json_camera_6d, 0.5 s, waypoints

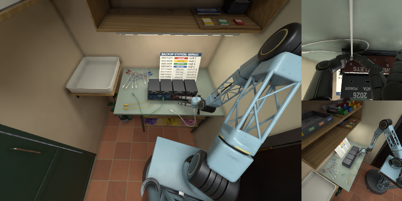R 400 -2 1022, 0 -16 99, -100 -1 0, 4, tips 0 -16 174, 30 126 156, 0 12 177, -30 126 155. Base. Camera 895, 0 -55 -83
{"arm": {"position": [0.400, -0.002, 1.022], "rotation": [-0.009, 0.988, 0.156, -1.000, -0.009, 0.000], "gripper": 0.004, "thumb": [0.000, -0.016, 0.174], "index": [0.030, 0.126, 0.156], "middle": [0.000, 0.012, 0.177], "ring": [-0.030, 0.126, 0.155]}, "base": [0.000, 0.000, 0.000]}

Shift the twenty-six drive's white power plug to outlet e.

{"arm": {"position": [0.400, -0.002, 1.019], "rotation": [-0.009, 0.987, 0.161, -1.000, -0.009, 0.001], "gripper": 0.007, "thumb": [0.000, -0.017, 0.174], "index": [0.030, 0.126, 0.156], "middle": [0.000, 0.013, 0.177], "ring": [-0.030, 0.127, 0.155]}, "base": [0.000, 0.000, 0.000]}
